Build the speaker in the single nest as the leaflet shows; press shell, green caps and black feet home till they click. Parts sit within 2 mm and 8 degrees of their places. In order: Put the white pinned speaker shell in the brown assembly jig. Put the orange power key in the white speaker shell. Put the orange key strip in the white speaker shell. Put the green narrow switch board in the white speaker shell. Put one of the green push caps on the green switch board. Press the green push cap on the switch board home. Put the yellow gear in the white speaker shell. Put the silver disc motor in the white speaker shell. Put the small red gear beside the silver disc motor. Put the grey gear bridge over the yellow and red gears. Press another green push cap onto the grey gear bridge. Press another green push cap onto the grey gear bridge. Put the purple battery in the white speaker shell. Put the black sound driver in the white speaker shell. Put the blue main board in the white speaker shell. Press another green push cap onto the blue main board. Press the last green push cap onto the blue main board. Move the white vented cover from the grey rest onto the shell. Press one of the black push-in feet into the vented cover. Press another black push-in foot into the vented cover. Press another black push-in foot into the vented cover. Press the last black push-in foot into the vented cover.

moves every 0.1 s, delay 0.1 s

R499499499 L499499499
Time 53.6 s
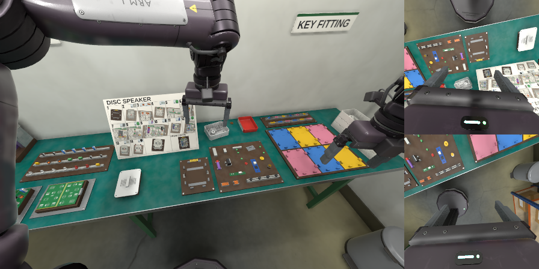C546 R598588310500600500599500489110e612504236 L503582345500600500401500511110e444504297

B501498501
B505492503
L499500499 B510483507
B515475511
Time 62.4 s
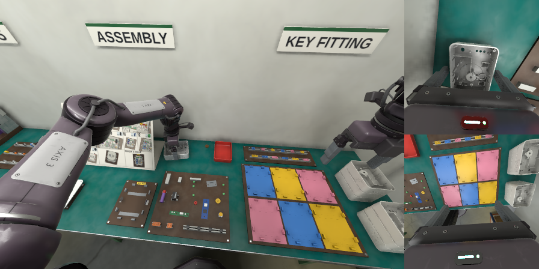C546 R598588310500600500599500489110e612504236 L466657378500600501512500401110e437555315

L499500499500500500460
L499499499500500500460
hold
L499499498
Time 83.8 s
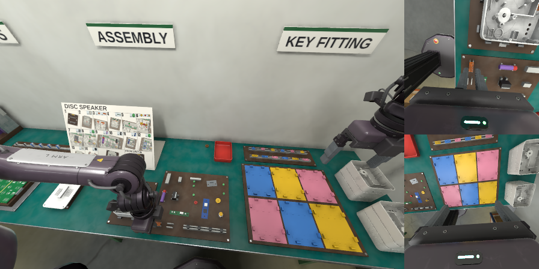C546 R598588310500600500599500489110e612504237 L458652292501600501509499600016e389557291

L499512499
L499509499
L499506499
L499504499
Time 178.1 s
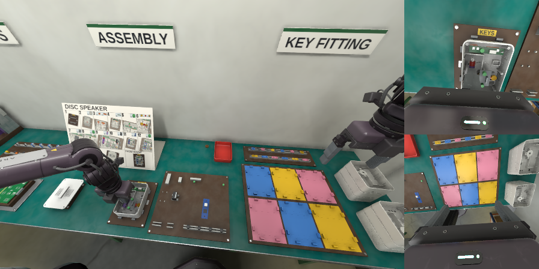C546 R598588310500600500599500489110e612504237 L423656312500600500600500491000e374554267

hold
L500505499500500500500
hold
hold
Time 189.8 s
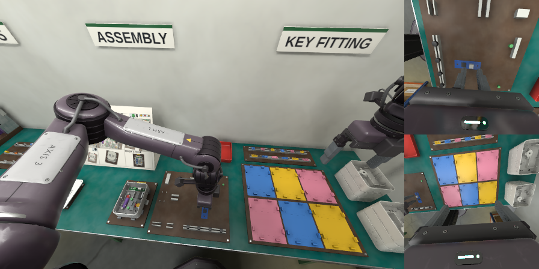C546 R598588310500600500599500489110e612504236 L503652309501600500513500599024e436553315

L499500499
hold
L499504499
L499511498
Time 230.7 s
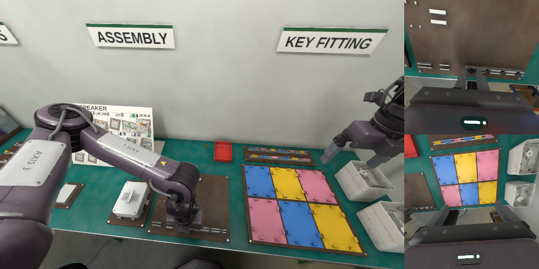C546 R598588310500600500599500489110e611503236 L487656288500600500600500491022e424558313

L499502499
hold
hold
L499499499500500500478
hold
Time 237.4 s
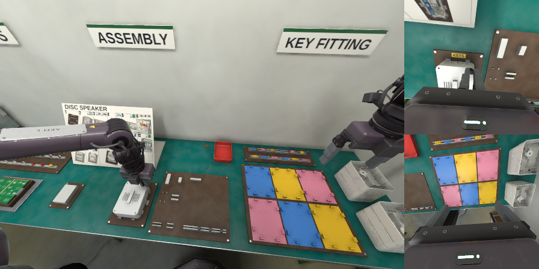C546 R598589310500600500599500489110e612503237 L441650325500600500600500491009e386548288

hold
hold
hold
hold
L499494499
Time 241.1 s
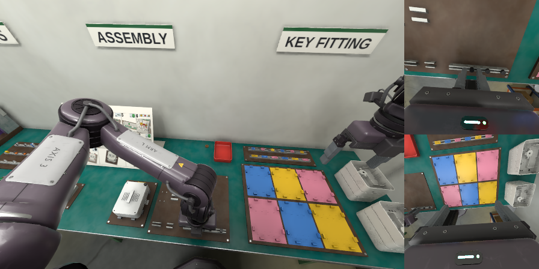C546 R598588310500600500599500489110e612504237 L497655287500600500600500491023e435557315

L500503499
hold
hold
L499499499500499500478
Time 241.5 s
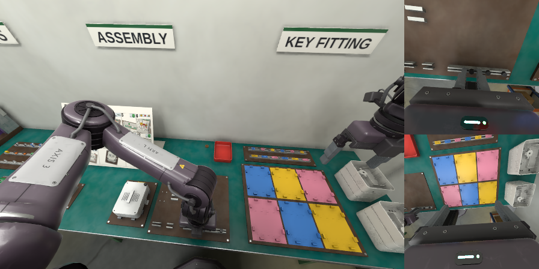C546 R598588310500600500599500489110e612504237 L497657287500600500600500491023e436558315

hold
hold
hold
hold
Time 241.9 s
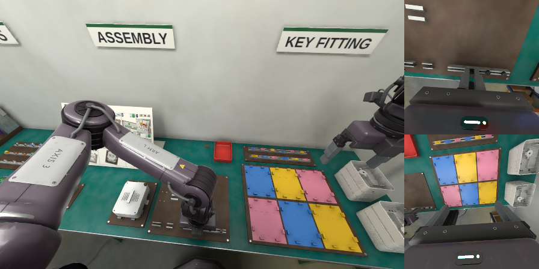C546 R598588310500600500599500489110e612504237 L497657287500600500600500491010e436558315

hold
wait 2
L499496500
L499491499
L499485499
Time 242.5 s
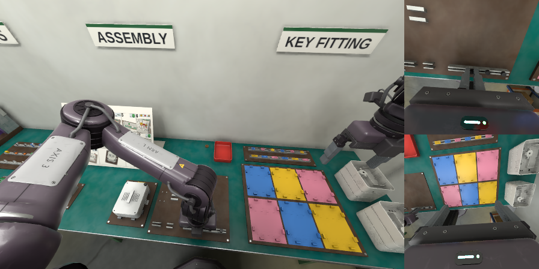C546 R598588310500600500599500489110e612504237 L497656287500600500600500491009e436557315

L497479500
L488474505e487469498
L477473510e474464494
L465483517e459477488
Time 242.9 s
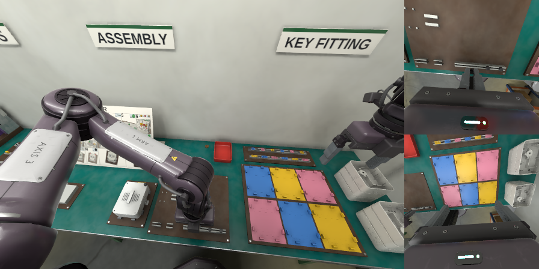C546 R598589310500600500599500489110e612504237 L492645290500600500600500491009e429546314

L455495522
L449499526
L446500527
L446500527
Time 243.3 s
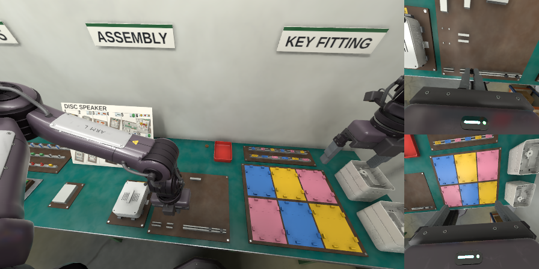C546 R598588310500600500599500489110e612504236 L474643299501600500600499491009e411543307

L446499527
L445499527
L445500527
L445500528
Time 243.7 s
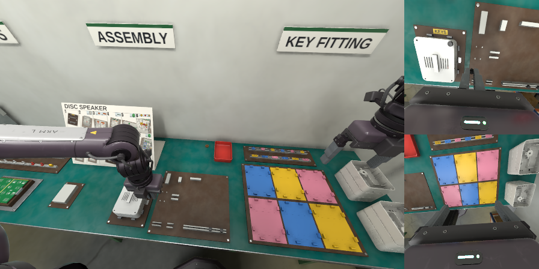C546 R598588310500600500599500489110e612504237 L450643312501600500600499492009e389544290

L447500527
L452500524
L459500521
L470502515e497499494
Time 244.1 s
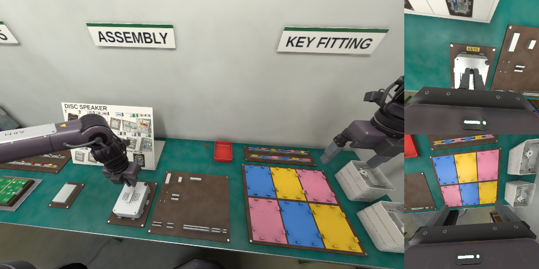C546 R598588310500600500599500489110e612504237 L426643324501600500600499492009e378547275

L481504510
L491502505
hold
hold
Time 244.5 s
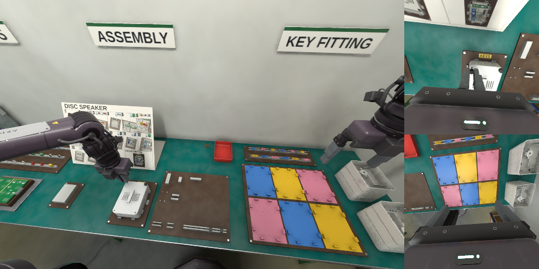C546 R598588310500600500599500489110e612504236 L421644327501600500600499491009e378547274

hold
L500500499
hold
L500501499
L501502499
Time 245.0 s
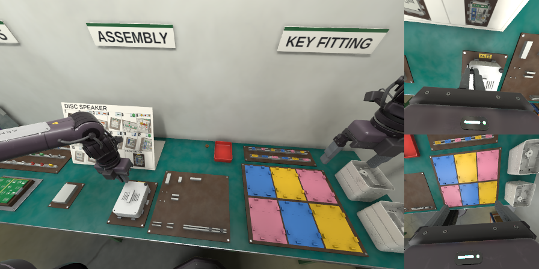C546 R598588310500600500599500489110e612504237 L421645327500600500600500491009e378547275

L501504499
L500505499
L500503499
L500501499
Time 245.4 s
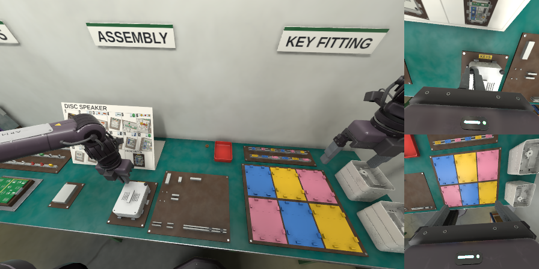C546 R598588310500600500599500489110e612504237 L421647327500600500600500491009e378547275

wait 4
L501499498
hold
hold
hold
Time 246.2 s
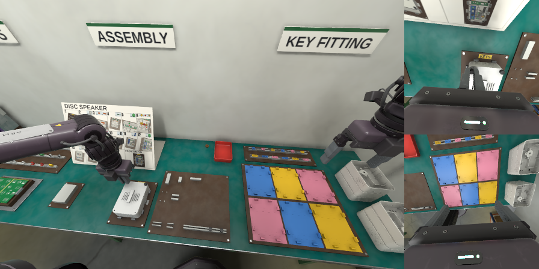C546 R598588310500600500599500489110e612504237 L421647327500600500600500491009e378547275

L500502499
L500505499
L500507499e501505503
L500507500e500506502
L500506499
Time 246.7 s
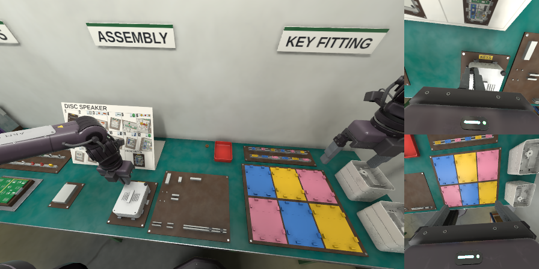C546 R598588310500600500599500489110e612504237 L421649327500600500600500491009e378548276

L500508499
hold
hold
hold
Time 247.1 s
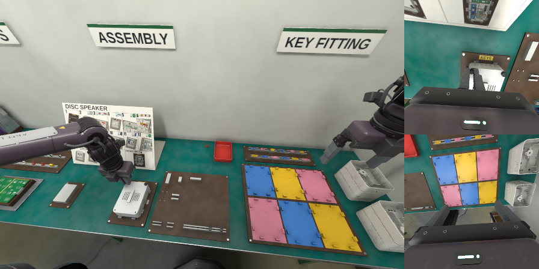C546 R598588310500600500599500489110e612504238 L421649328500600500600500491009e378549277

hold
L500504499
L500500499500500500510
L500499499500500500507
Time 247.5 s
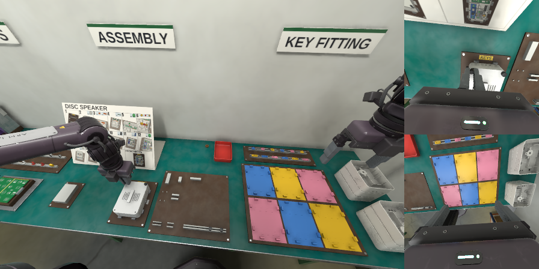C546 R598588310500600500599500489110e612504238 L421649328500600500600500491009e378549277

hold
hold
hold
hold
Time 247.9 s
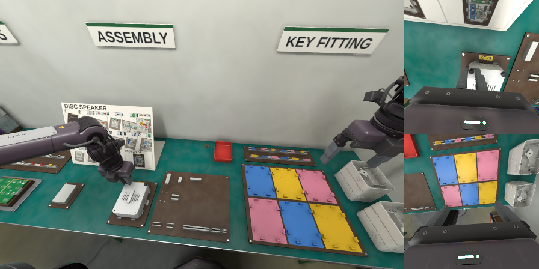C546 R598588310500600500599500489110e612504237 L421649327500600500600500491016e378549276

hold
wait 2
L500493499
L502488498500500500507
L511489494
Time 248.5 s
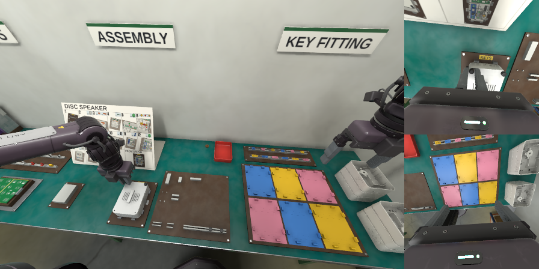C546 R598588310500600500599500489110e612504236 L421647327500600500600500491016e378549275

L521492489
L533495483
L543498479
L549500476
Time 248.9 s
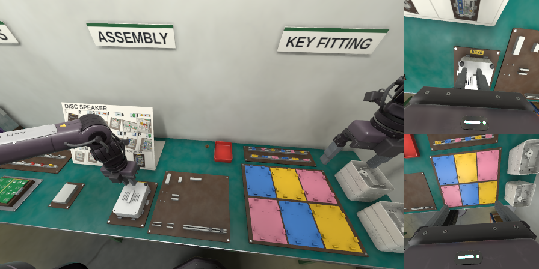C546 R598588310500600500599500489110e612504237 L433645322500600500600500491023e381548280

L552500474e523494532
L553499474
L553499474
L553500474
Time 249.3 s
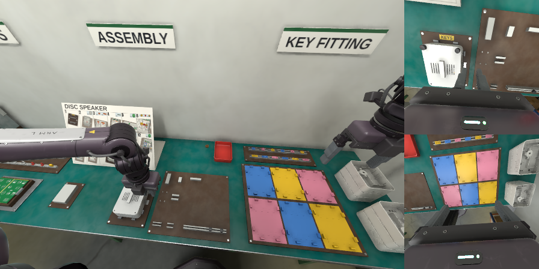C546 R598588310500600500599500489110e612504237 L452645313500600500600500491023e389547291

L552500474
L552500473
L552500474e556502530
L552503475500500499500e559503525
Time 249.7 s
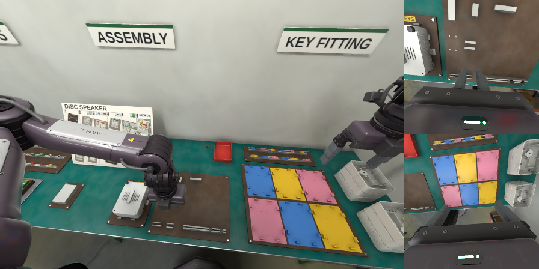C546 R598588310500600500599500489110e612504237 L476645301500600500600500491023e408548306

L552507474e565500519
L546511476e562502512
L539512480e551509506
L529510485
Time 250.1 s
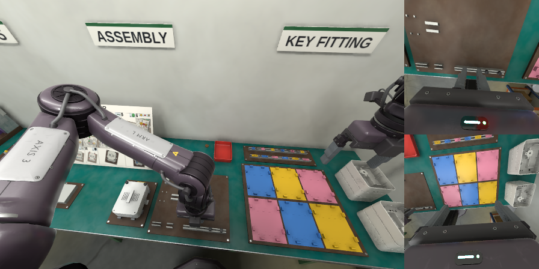C546 R598588310500600500599500489110e611504236 L498647291500600500600500491023e435548315

L517508490
L507504495
hold
hold
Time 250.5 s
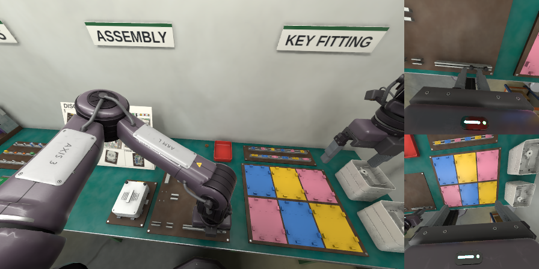C546 R598587310500600500599500489110e611503236 L507651286500600500600500491023e446552316

hold
hold
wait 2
L498500499
hold
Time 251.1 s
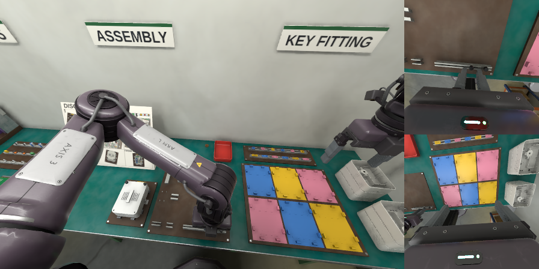C546 R598587310500600500599500489110e611503236 L507651286500600500600500491023e446552316

hold
hold
L499505500
L499510500
L499510499
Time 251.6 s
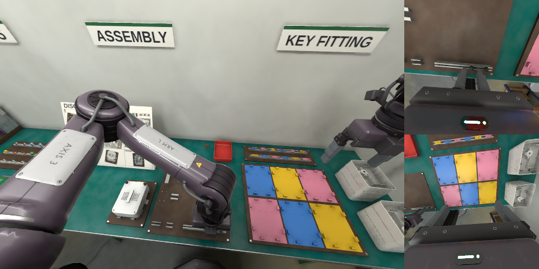C546 R598587310500600500599500489110e611503236 L507652286500600500600500491023e446552316

L499507499
L499505499
L499503499
hold
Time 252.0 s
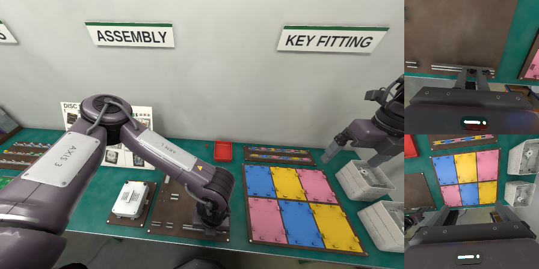C546 R598587310500600500599500489110e611503236 L507656286500600500600500491023e447555316

hold
L499499499500500500478
hold
hold
hold
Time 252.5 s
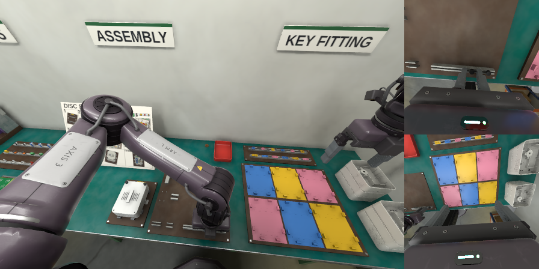C546 R598587310500600500599500489110e611503236 L507656286500600500600500491018e447555316

hold
hold
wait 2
L499496499
L499491499
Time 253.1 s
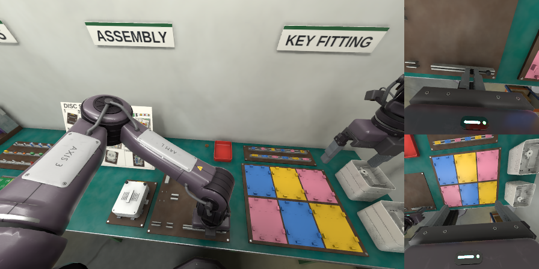C546 R598587310500600500599500489110e611503236 L507656286500600500600500491009e447555316

L499485499
L497479500
L489474501
L478473503e476472498
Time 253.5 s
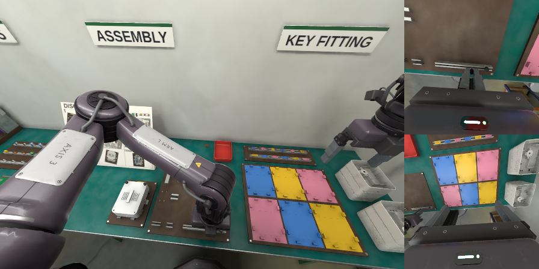C546 R598587310500600500599500489110e611503236 L506648286500600500600500491009e443549316

L464483505e466471495
L454494506e455482492
L449500507e445495488
L446500508e438502481
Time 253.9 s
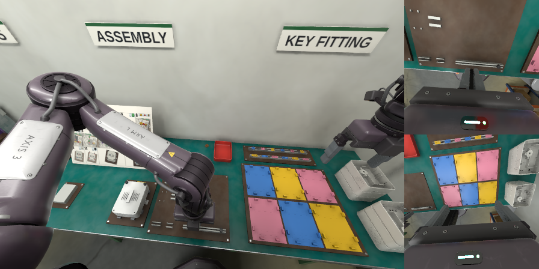C546 R598587310500600500599500489110e611503237 L492642289500600500600500491009e430541314

L444500507
L445499507
L445499507
L445500508
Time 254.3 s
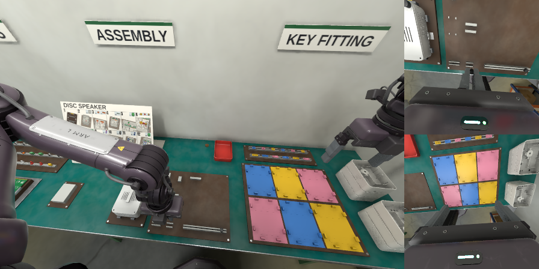C546 R598586310500600500599500489110e612503236 L469641292501600500600499491009e403541302

L445500508e449506445
L445500508
L446500508
L447500507
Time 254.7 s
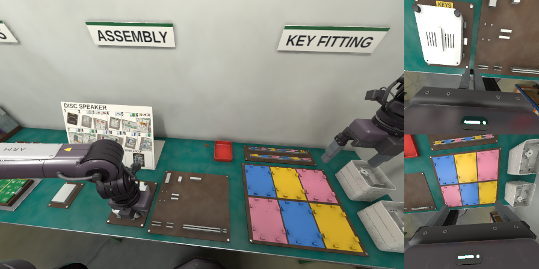C546 R598587310500600500599500489110e612503236 L445642296501600500600499491009e379545277

L451500506
L458500506
L469502504
L480504503
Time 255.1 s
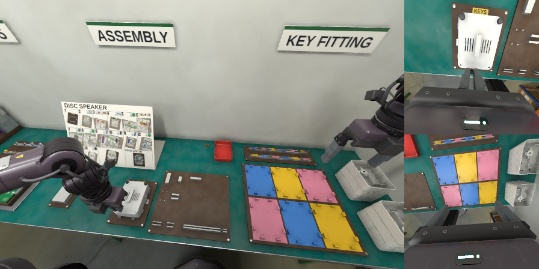C546 R598587310500600500599500489110e612503237 L424642299501600500600499491009e371555253

L490503501
hold
hold
hold
